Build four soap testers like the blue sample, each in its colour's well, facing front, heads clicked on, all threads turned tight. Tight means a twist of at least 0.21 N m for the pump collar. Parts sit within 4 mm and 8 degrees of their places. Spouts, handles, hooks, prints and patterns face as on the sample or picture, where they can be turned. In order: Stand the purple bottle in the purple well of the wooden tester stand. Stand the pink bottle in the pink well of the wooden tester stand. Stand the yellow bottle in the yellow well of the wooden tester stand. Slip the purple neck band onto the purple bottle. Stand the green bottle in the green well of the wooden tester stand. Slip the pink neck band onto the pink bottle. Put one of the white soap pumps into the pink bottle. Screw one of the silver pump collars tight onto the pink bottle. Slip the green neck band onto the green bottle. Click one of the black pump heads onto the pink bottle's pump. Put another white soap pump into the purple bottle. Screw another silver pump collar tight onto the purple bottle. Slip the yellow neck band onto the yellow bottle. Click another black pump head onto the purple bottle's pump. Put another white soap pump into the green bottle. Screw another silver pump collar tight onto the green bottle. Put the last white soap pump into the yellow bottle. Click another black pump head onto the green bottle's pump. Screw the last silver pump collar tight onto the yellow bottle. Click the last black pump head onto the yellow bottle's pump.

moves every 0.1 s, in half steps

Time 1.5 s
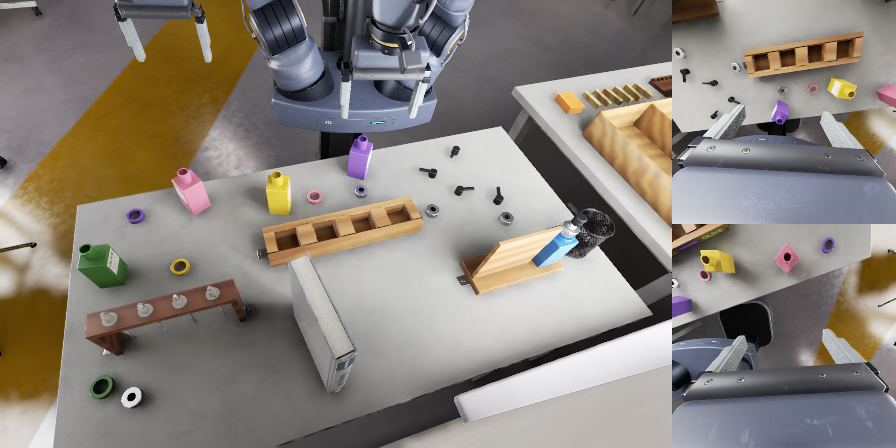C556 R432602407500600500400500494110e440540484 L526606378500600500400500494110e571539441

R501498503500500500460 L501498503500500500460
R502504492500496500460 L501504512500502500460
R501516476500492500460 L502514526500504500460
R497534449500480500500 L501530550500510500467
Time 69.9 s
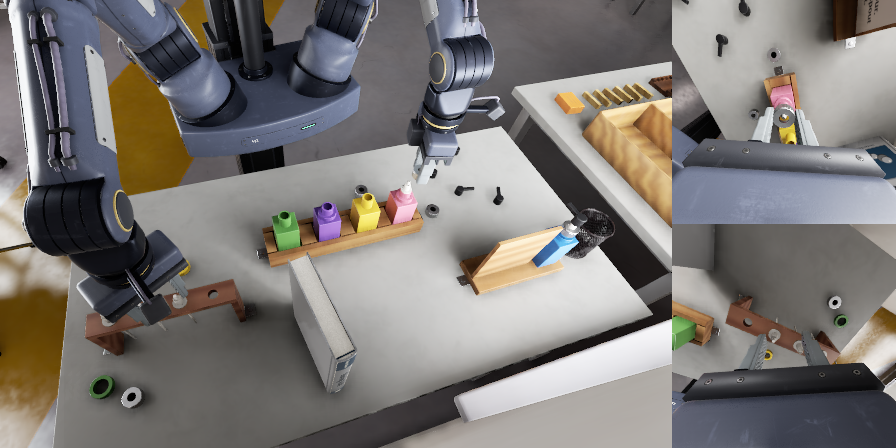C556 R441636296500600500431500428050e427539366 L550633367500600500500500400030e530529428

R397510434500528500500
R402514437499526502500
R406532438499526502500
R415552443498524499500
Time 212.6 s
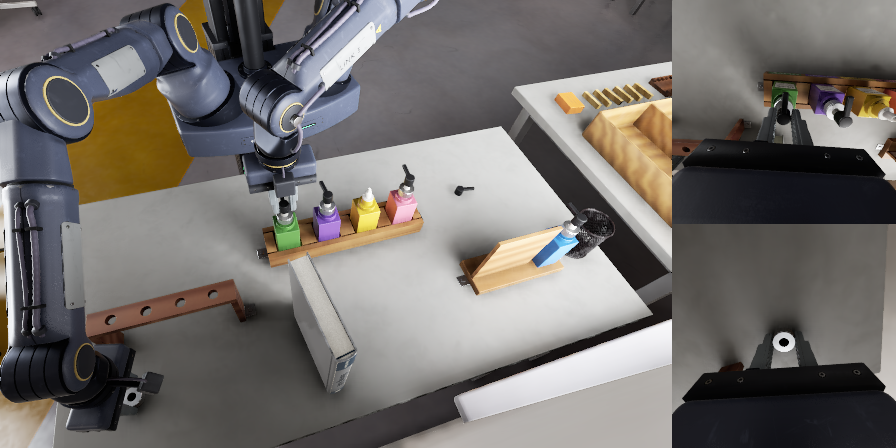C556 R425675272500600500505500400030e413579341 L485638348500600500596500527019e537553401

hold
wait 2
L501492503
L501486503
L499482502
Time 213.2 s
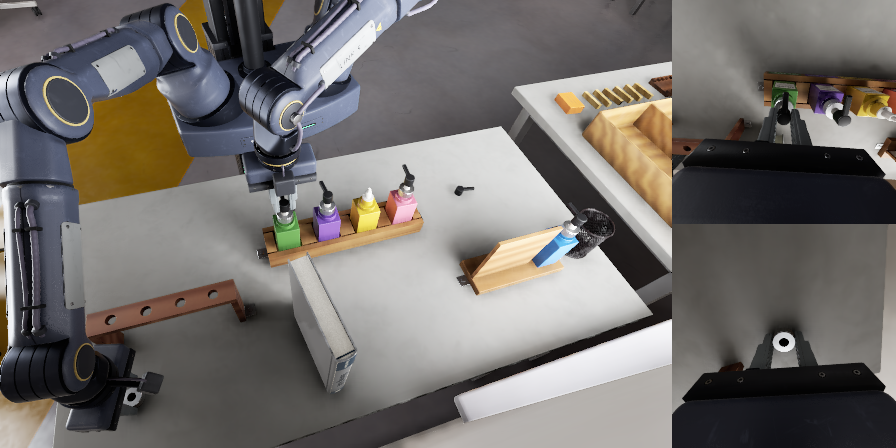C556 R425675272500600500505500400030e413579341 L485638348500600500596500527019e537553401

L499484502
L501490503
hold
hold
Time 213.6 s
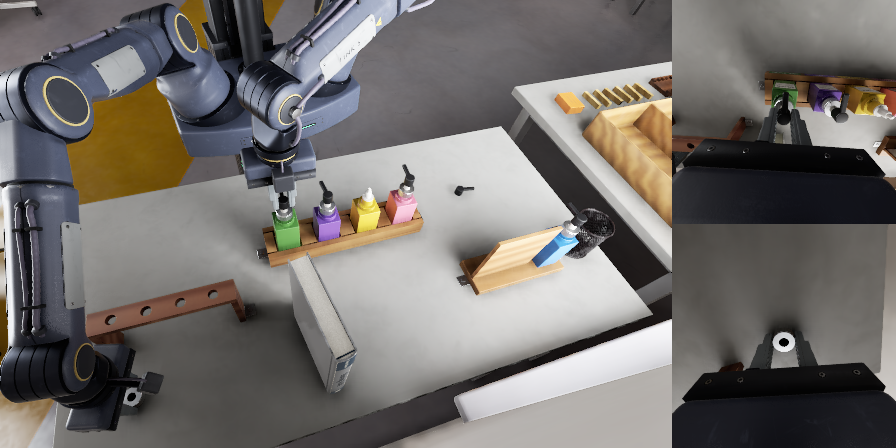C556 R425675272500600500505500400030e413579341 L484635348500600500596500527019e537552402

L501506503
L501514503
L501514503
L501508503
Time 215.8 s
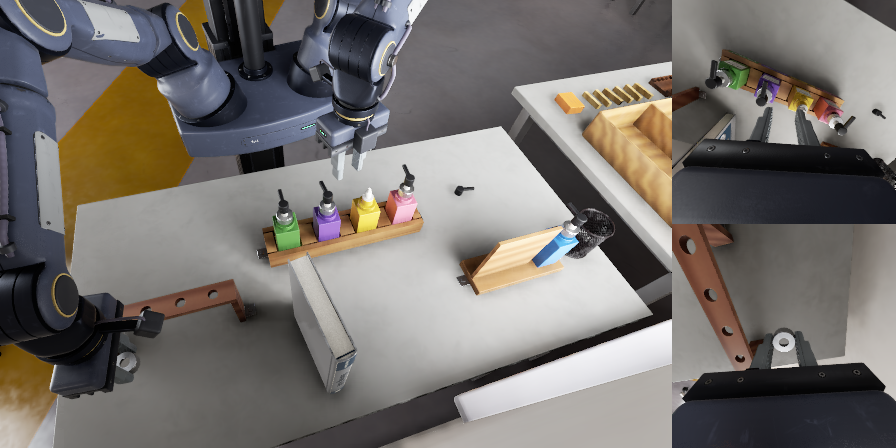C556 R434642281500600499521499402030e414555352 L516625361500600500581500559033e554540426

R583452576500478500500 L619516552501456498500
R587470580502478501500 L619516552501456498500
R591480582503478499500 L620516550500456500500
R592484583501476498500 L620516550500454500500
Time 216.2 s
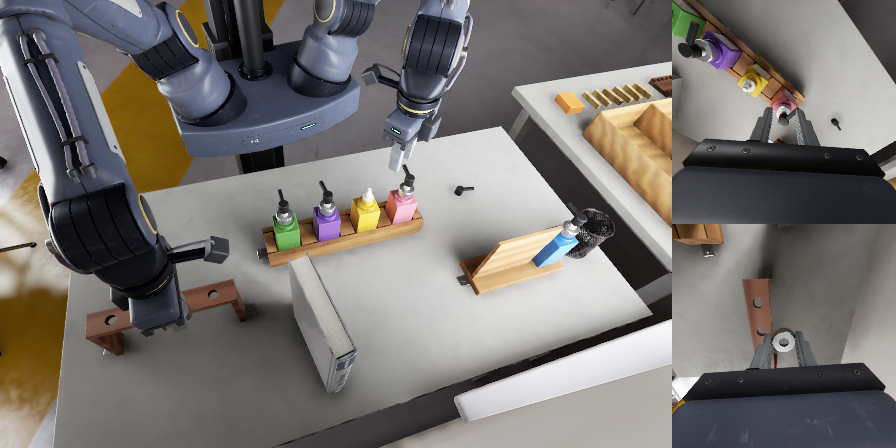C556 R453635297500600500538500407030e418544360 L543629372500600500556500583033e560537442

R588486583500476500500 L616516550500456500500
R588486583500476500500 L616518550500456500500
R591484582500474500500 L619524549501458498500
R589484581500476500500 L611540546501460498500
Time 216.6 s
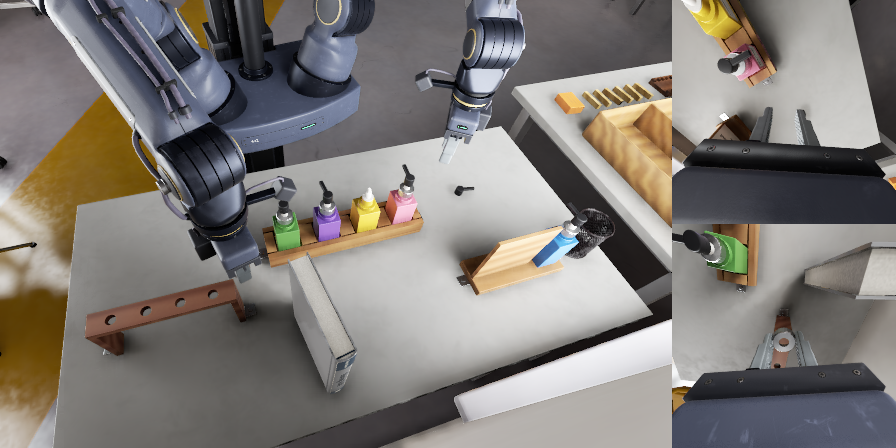C556 R473632315500600499555500416030e423539366 L569634383500600500526500597033e563536451

R589486581501476498500 L597560543500462500500
R589486581503476499500 L577584535500464500500e543538490
R589486581502478501500 L556602526501468498500e548548477
R587486580500478500500 L531594514499476497500
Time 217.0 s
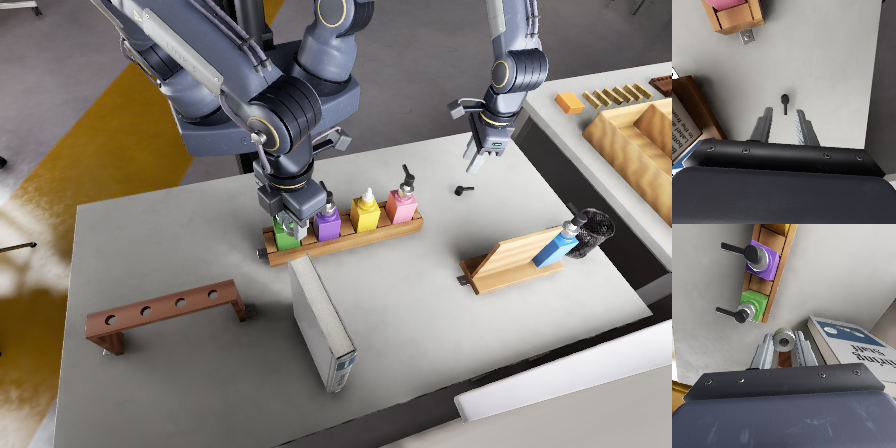C556 R490629331500600500567500426030e432536369 L586649390499600500502500600033e572544450

R588486583500478500500 L512574506499484497500
R588486583501480498500 L503546504500490500500
R589488581501480498500 L500524500500494500500
R589496581500482500500 L497508501
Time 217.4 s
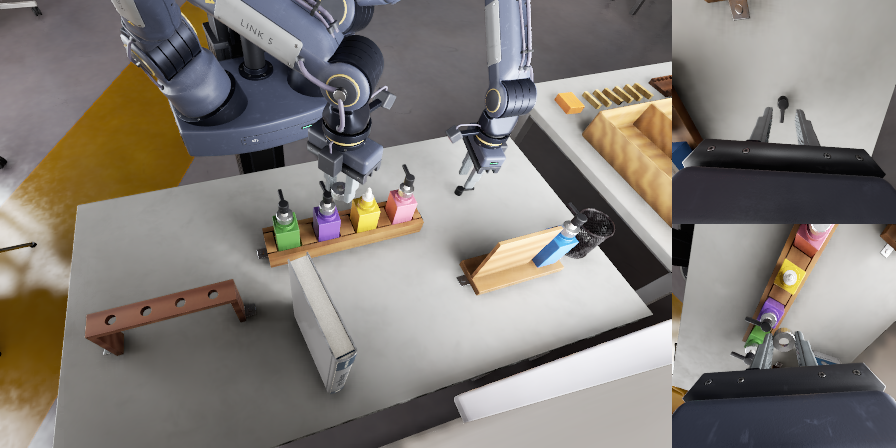C556 R513626351500600500579500439030e443537373 L589664391499600500490500599033e575550446

R582506578500484500500
R563518561501488498500 L497498501
R539528538499492497500
R521528520
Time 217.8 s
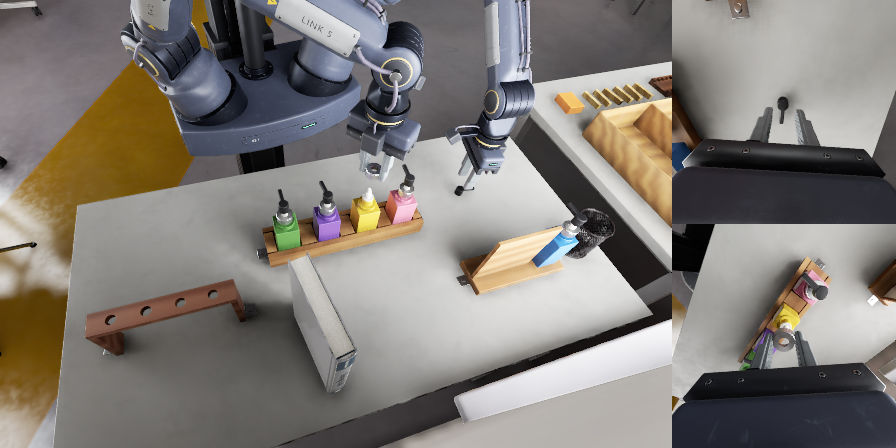C556 R527630364500600500585500447030e456540375 L589664391500600500490500599033e575550445

R505518507500498500500
R499508502
hold
R497498501
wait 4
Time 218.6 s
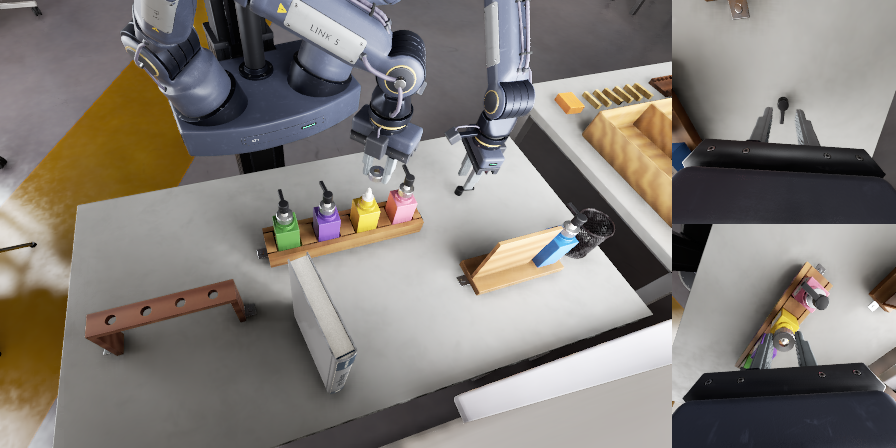C556 R528633365500600500585500448030e457542375 L589664391500600500490500599033e575550445

R494498499 L496498500
R492500498 L494498499
hold
hold
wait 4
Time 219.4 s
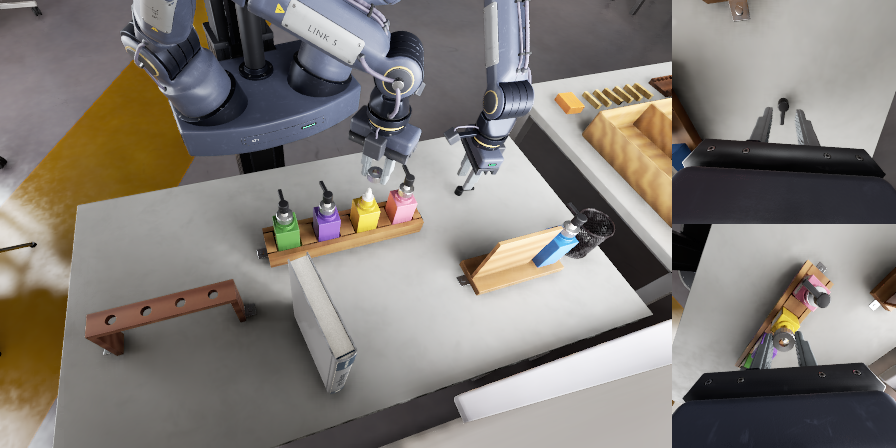C556 R528633364500600500585500448030e457541375 L588664391500600500490500599033e575550445

R491506491
R486516479
R485530481
R489540490
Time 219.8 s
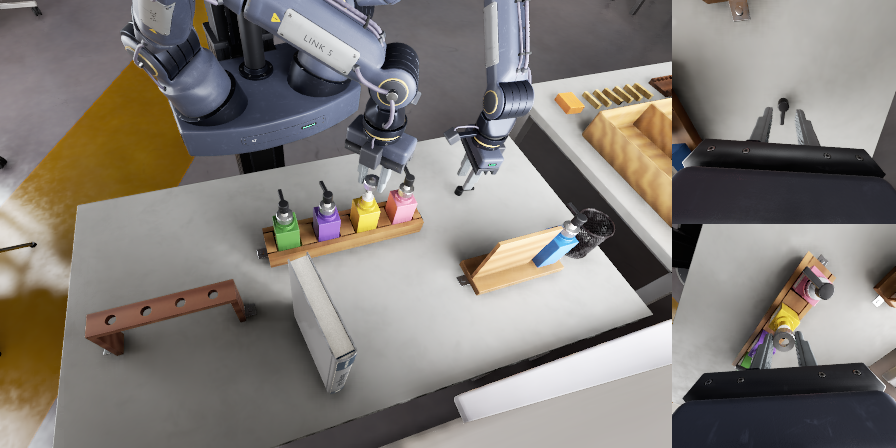C556 R526637361500600500585500448030e457543373 L588664391500600500490500599033e575550445

R495532497
R498518499500498500500
R497510501500494500500
R497506501499490497500
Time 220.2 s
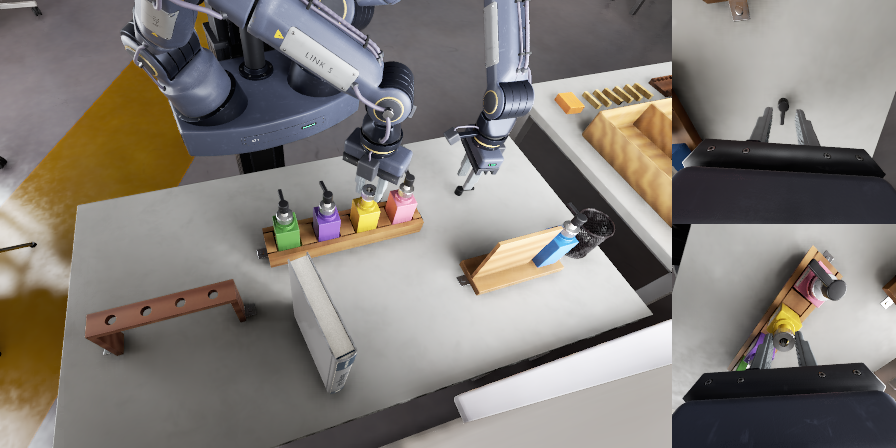C556 R526642361499600500586501449030e458545371 L588664391500600500490500599033e575550445

R497504501499484497500
R497502501500476500500
R497504501500468500500
R500504500500460500500
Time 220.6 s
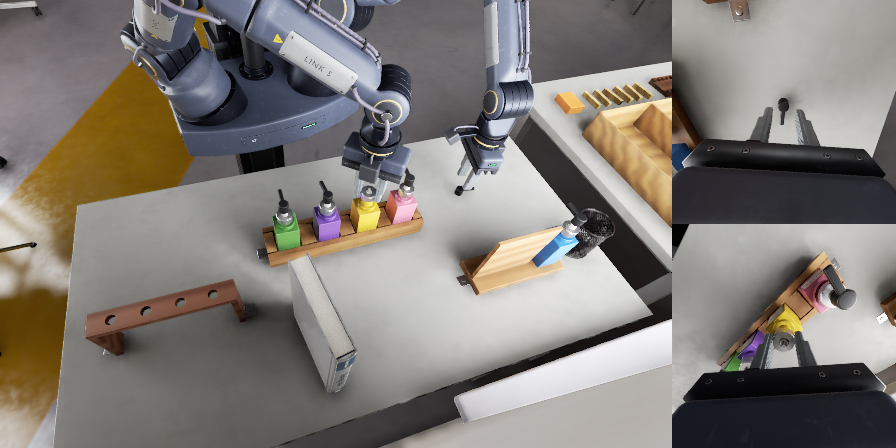C556 R525643361500600500594500465030e457546370 L588664391500600500490500599033e575550445

R497502501500448500500
R497500501500438500500
R497502501500436500500
R497502501500436500500
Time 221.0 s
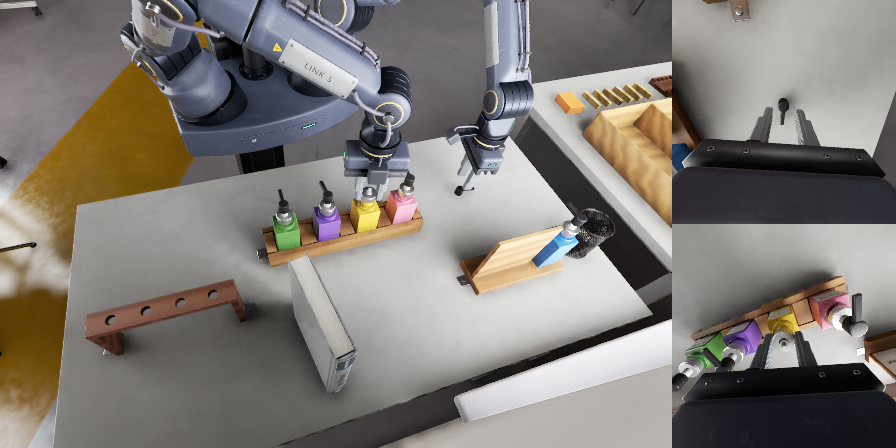C556 R526644361500600500600500508030e456548366 L588664391500600500490500599033e575550445

R497502501500436500500
R497502501500436500500
R499502502500444500500
R499500502500458500500
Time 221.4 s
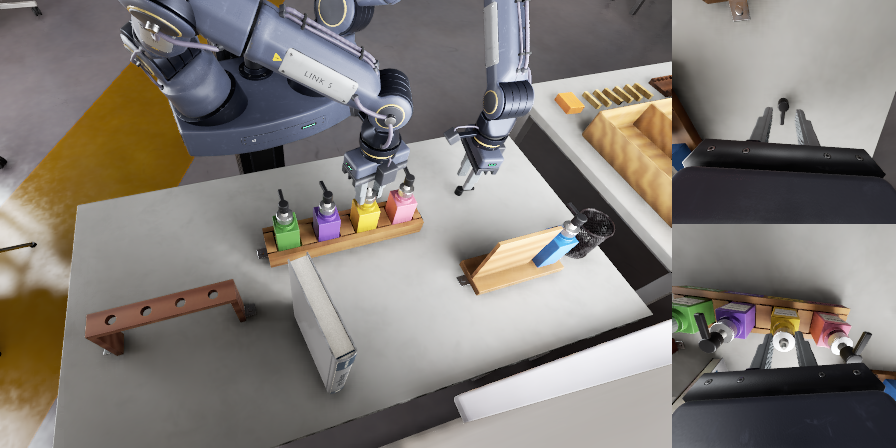C556 R526645361500600500585500552030e455551363 L588664391500600500490500599033e575550445

R497500501500476500500
hold
R497500501
hold
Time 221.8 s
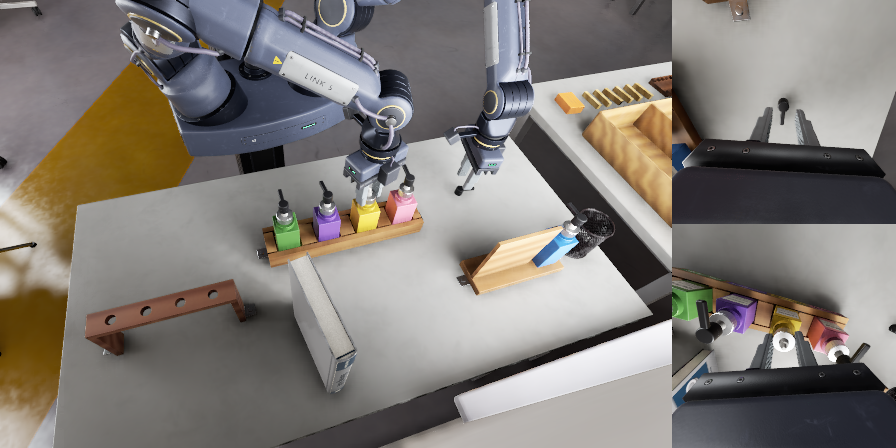C556 R526645361499600500579500561030e455552363 L588664391500600500490500599033e575550445

hold
hold
R497498501499550497500
R497500501499598497500
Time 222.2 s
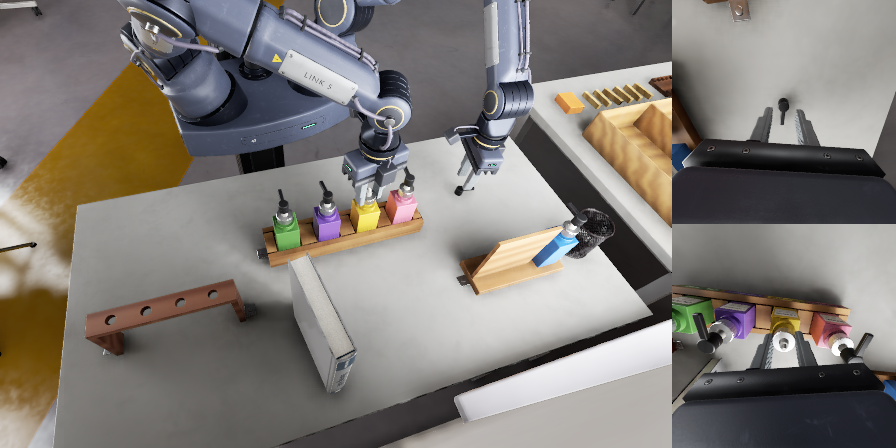C556 R525645361500600500592500538030e455551363 L588664391500600500490500599033e575550445

R497500501500616500500
R499502502500614500500
R499502502500616500500
R496502503500618500500
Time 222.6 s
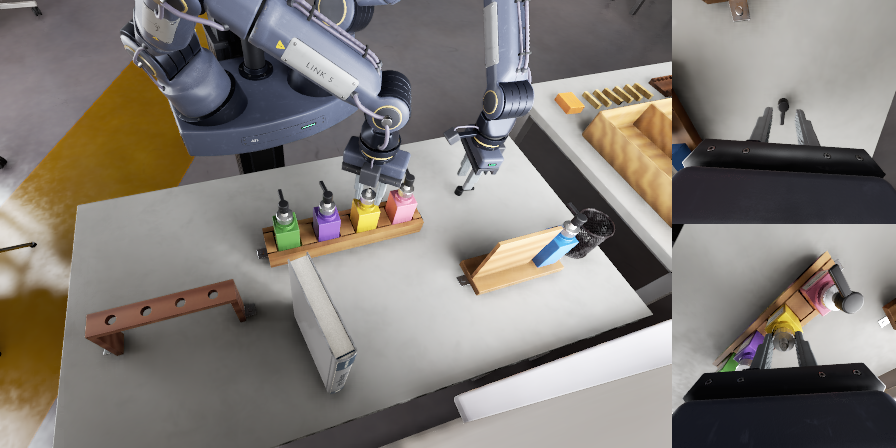C556 R526645361500600500589500454030e458547370 L588664391500600500490500599033e575550445

R496502503501618498500
R496502503500616500500
R498502504500616500500
R498502504500618500500e524488541
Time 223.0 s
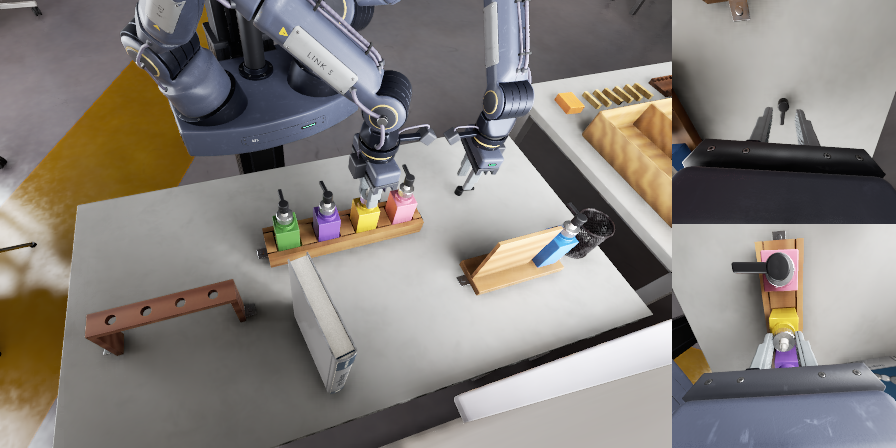C556 R525645361500600500521500402030e462543377 L588664391500600500490500599033e575550445

R498502504500618500500
R498502504500616500500
R499502502501616498500
R499502502501616498500
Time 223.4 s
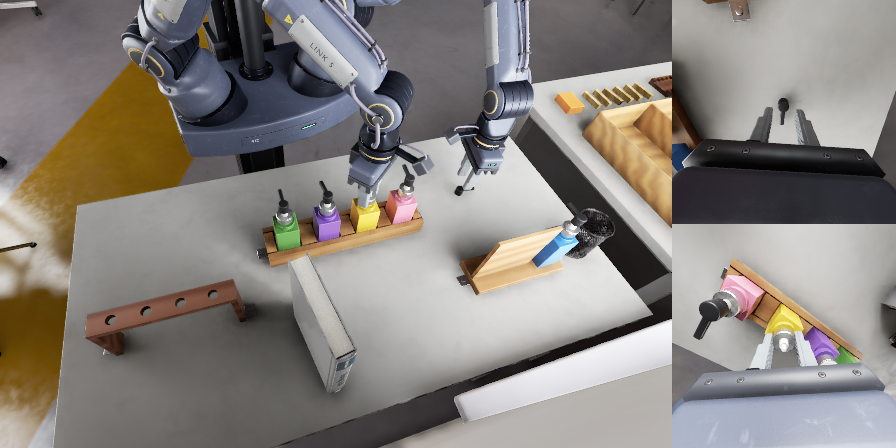C556 R525645361500600500438500422030e466541385 L588664391500600500490500599033e575550445

R498502504500616500500
R498502504500618500500
R499502502501616498500
R499502502501616498500
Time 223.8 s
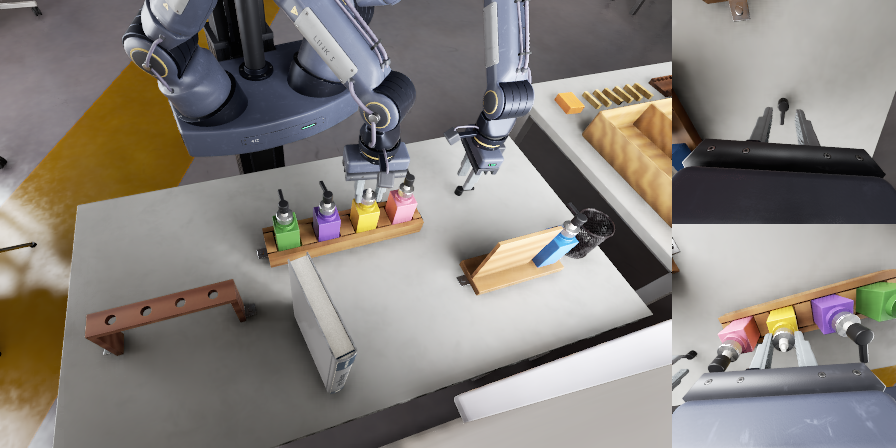C556 R525646361500600500400500499030e471540393 L588664391500600500490500599033e575550445

R499502502501618498500
R499502502501614498500
R499502502500618500500
R499502502500618500500
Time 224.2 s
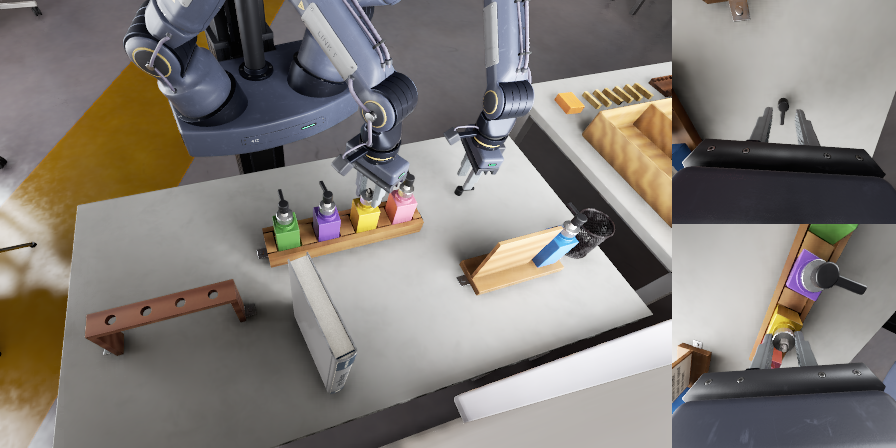C556 R526646361500600500428500569030e476541402 L588664391500600500490500599033e575550445

R498502504501616498500
R496502503499610497500
R498502504500566500500
R499502502500526500500
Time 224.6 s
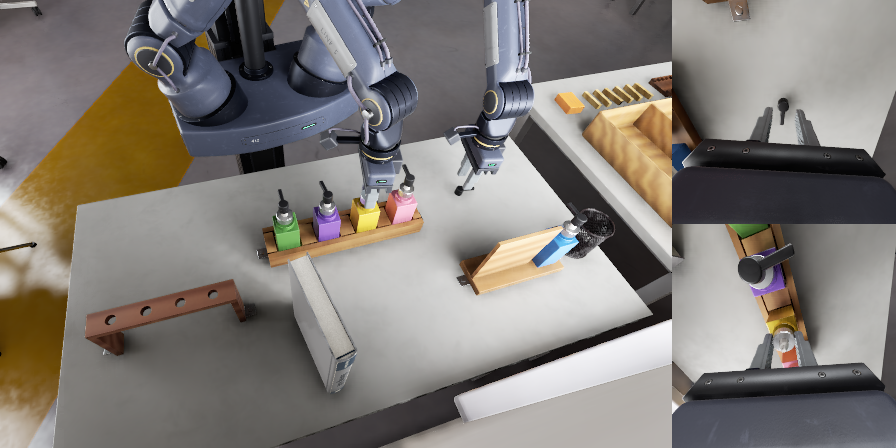C556 R526646361500600499493500600030e481543409 L588664391500600500490500599033e575550445

hold
hold
R496502503501498498510
R496502503501498498508
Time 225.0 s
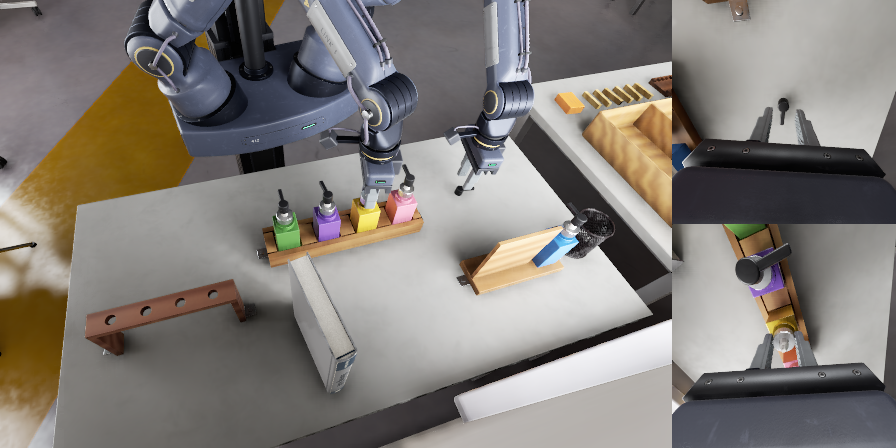C556 R526646361500600500495500600030e481544409 L588664391500600500490500599033e575550445

hold
hold
R497498501500490500500
R497496501500450500500
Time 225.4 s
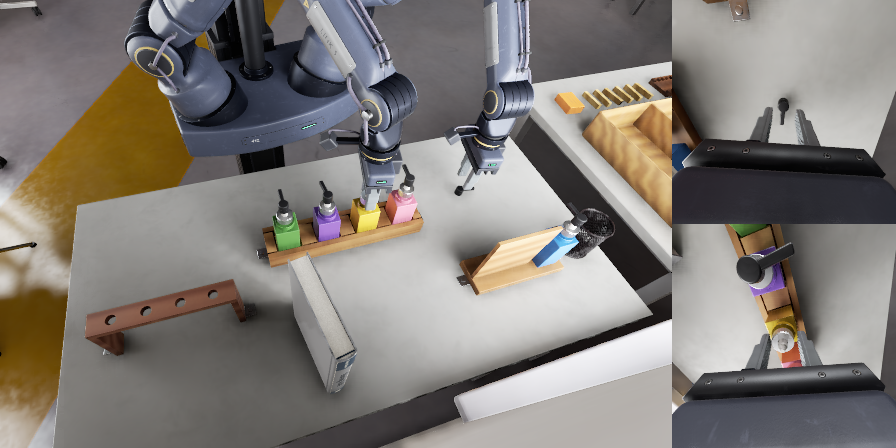C556 R526646361500600500491500600038e480543408 L588664391500600500490500599033e575550445

R496494500500406500500
R496494500500386500500
R497496501500384500500
R499498502500384500500
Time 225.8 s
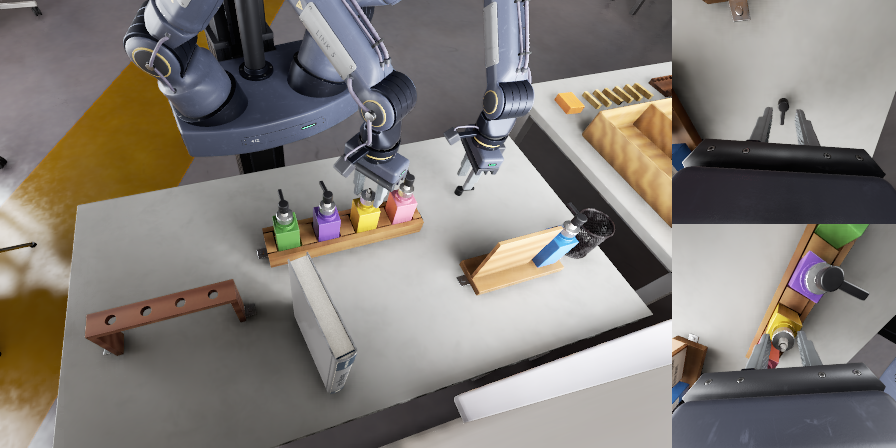C556 R526645361500600500417500556038e475541401 L588664391500600500490500599033e575550445

R497498501500384500500
R497498501500382500500
R497500501500382500500
R497500501500382500500
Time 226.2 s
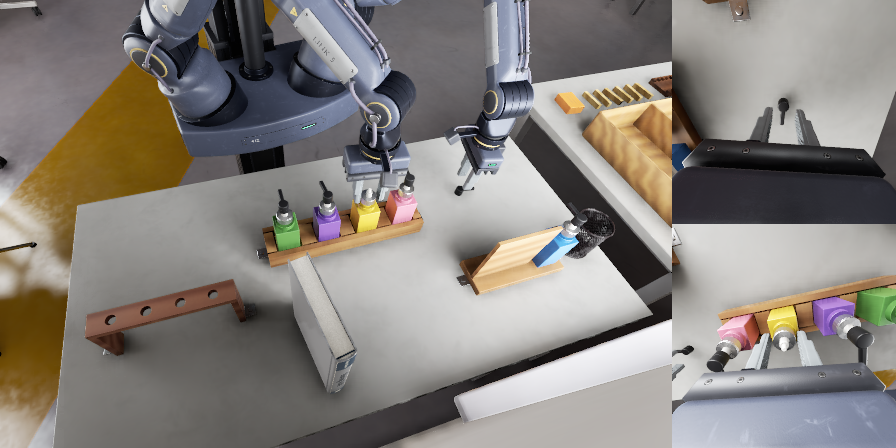C556 R526646361500600500405500470038e470540392 L588664391500600500490500599033e575550445

R497498501500382500500e483502467
R497498501500384500500
R497500501500384500500
R497500501500384500500
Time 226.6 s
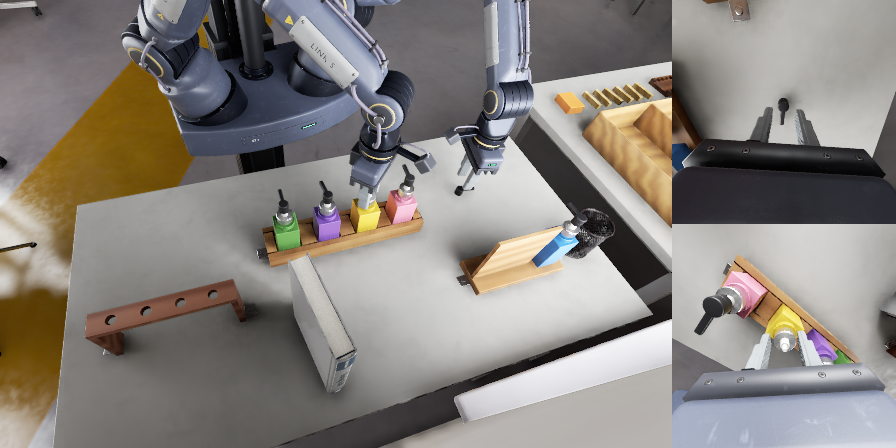C556 R526646361500600500463500407038e466541385 L588664391500600500490500599033e575550445

R497498501500382500500
R497498501500384500500
R497498501500384500500
R497498501500382500500
